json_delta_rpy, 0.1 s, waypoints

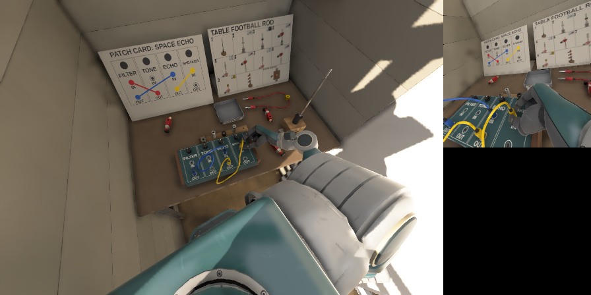R 328 -265 826, 19 79 -58, 98 -21 4, 1, tips 18 35 124, 18 57 126, 6 45 62, -10 43 56, -22 42 51. Head -30 63. Camera 104 -35 1397, 40 -22 -89, -50 -87 0

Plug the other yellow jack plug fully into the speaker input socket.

{"arm": {"position": {"x": 0.6, "y": 0.4, "z": -5.4}, "rotation": {"roll": -0.1, "pitch": 0.2, "yaw": 0.0}, "thumb": {"thumb_x": 2.0, "thumb_y": 28.2, "thumb_z": -13.0}, "index": {"index_x": 3.5, "index_y": -29.1, "index_z": -14.9}, "middle": {"middle_x": 0.0, "middle_y": 0.0, "middle_z": -0.1}, "ring": {"ring_x": -0.1, "ring_y": 0.3, "ring_z": -0.2}, "little": {"little_x": 0.3, "little_y": 0.0, "little_z": 0.0}}, "head": {"pan": 0.7, "tilt": -0.1}}
